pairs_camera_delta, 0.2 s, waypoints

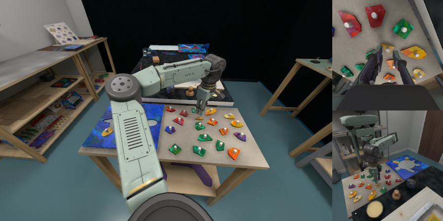R 190 -1 646, 0 74 67, 71 -47 53, 27. Base. Camera 495, 0 -74 -67

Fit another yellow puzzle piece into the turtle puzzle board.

position x=+0 y=+7 z=+6
